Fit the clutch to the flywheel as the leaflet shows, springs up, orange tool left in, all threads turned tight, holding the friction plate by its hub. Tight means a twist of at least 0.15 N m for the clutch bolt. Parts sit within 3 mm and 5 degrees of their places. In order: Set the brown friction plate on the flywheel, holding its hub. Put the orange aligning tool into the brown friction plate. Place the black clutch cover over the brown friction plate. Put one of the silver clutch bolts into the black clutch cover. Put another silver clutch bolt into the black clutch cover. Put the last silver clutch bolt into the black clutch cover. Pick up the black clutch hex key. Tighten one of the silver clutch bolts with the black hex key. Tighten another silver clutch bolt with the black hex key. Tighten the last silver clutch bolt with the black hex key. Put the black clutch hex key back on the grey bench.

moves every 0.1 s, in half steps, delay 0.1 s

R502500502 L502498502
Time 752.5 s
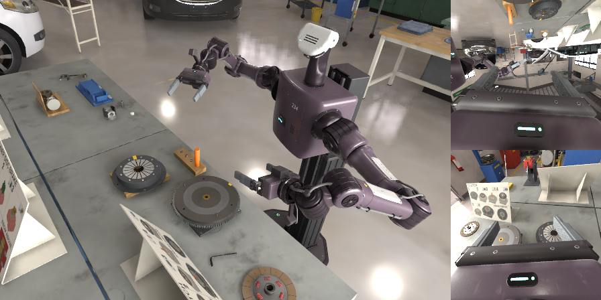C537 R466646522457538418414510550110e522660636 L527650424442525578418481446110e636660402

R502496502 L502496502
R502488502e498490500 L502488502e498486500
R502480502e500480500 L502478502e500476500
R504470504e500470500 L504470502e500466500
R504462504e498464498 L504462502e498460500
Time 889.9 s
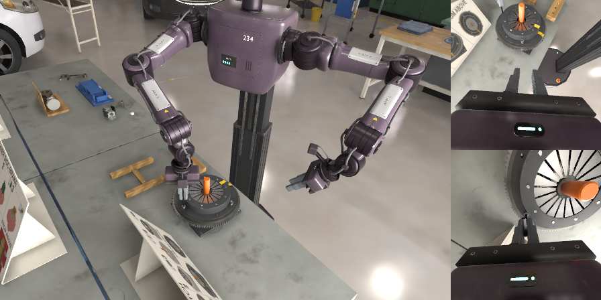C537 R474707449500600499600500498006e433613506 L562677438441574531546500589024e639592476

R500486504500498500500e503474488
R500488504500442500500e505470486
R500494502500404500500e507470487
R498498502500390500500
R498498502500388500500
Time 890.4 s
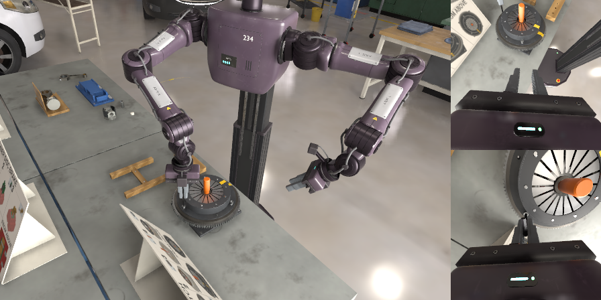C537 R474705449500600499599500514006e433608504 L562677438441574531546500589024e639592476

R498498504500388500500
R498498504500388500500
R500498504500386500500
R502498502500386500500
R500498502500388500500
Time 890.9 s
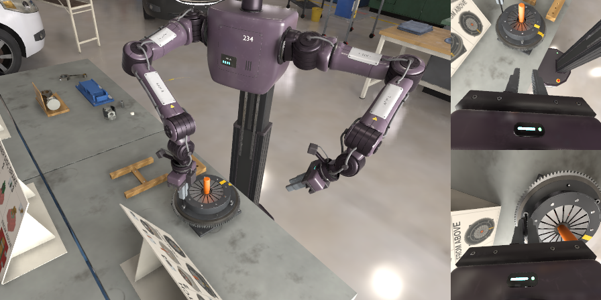C537 R474705449500600500533500594006e434601502 L562677438441574531546500589024e639592476

R498498502500388500500e519466488
R498498504500386500500
R498498504500388500500
R500498504500388500500
R500498502498388500500e513484493
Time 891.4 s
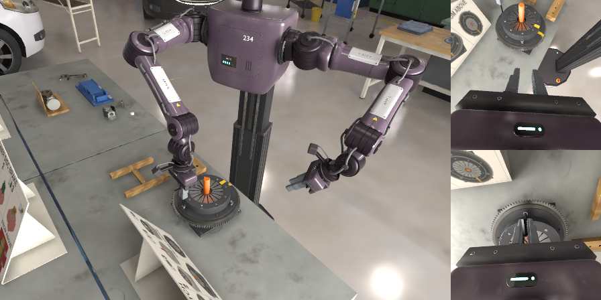C537 R474705449500600501432499573006e439592499 L562677438441574531546500589024e639592476

R500498502498388500500e506494497
R498498504500386500500e504498496
R500498504500386500500e502502498
R500500502500388500500e502506498
R500500502500388500500e502506498
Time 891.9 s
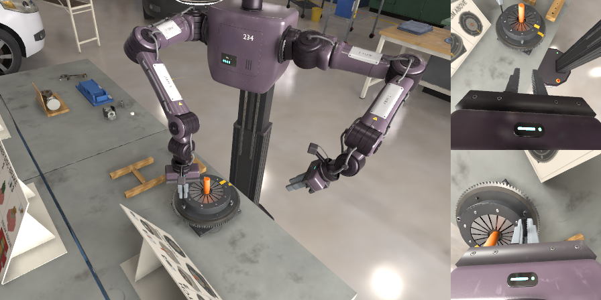C537 R474705449499600500401499483006e440589498 L562677438441574531546500589024e639592476

R500496502500388500500e504502498
R500498504500388500500e508498497
R500498504500388500500e508498497
R498498502500386500500e508498497
R498500504500394500500
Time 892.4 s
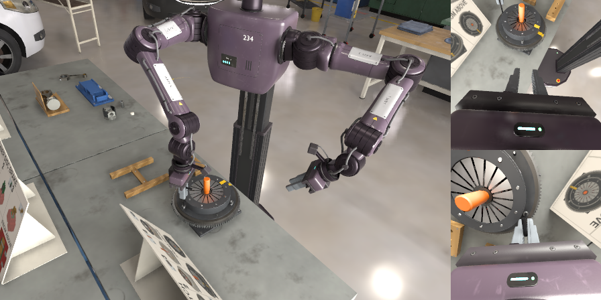C537 R474705449500600499479499402006e440588498 L562677438440574531546500589024e639592476

R500500504500436500500
R500502502500478500500
R500506502
R498506504
R498504504
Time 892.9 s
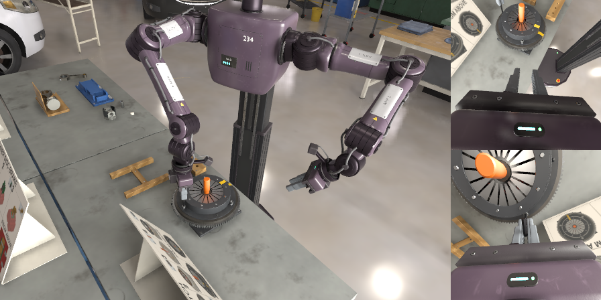C537 R474706449500600500530500405006e442587497 L562677438440574531546500589024e639592476

hold
hold
R498500504
R498496504
hold
hold
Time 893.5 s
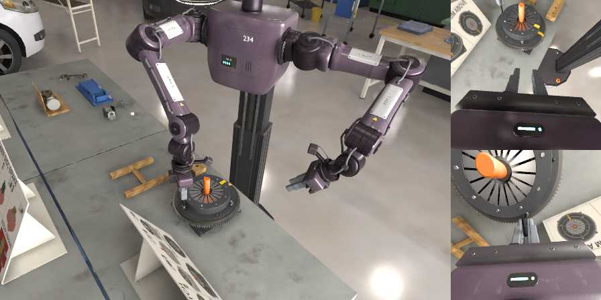C537 R474706449500600500530500405006e442587497 L562677438441574531546500589024e639593476

R500500504
R500504502
R500504502
hold
hold
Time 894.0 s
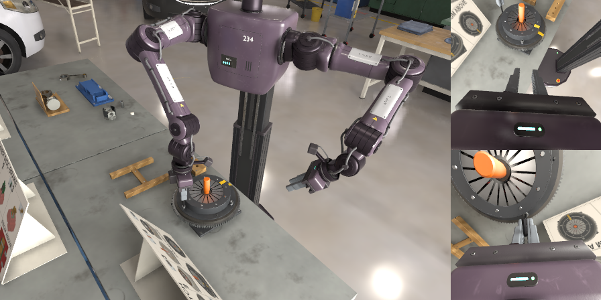C537 R474707449500600500530500405006e442587497 L562677438441574531546500589024e639592476

hold
R500500504500548500500
R500500502500596500500
R498500502500610500500
R498500504498610498500
R498500504498610498500
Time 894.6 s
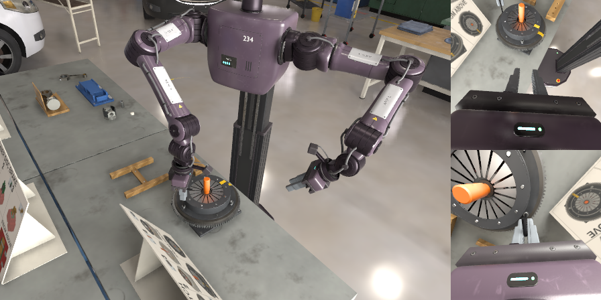C537 R474707449499600500473500404006e440593498 L562677438441574531546500589024e639592476

R500500502500610500500
R500500502500610500500
R500500502498610500500
R498500502498610500500
R498500502500612500500
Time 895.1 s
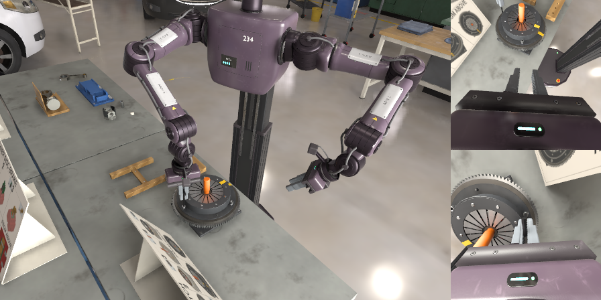C537 R474707449500600500403500477006e435602502 L562677438440574531546500589024e639592476

R498500502500612500500
R498500504498610500500
R498500504498610500500
R498500502500610500500
R498500502500610500500e508510499
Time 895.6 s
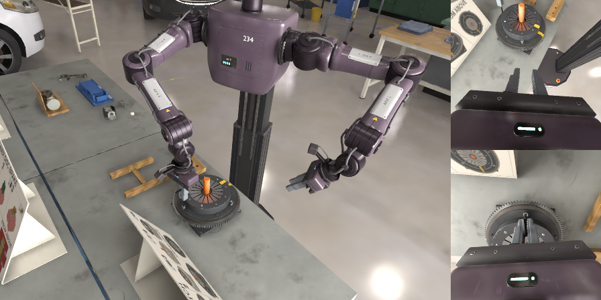C537 R474707449500600500433500575006e433612505 L562677438440574531546500589024e639592476

R500500504500610502500e506502499
R500500504500610502500e506500497
R498500504500610500500e504500496
R498498504500610500500e504502498
R498498504500602500500e506502497
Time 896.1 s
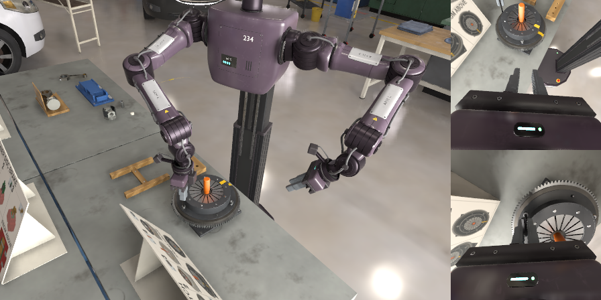C537 R474707449500600500523500597006e433613506 L562677438440574531546500589024e639592476

R498492504500554500500e507484489
R498486504500498500500
R500488504500444502500
R502494502500406500500
R502498502500394500500
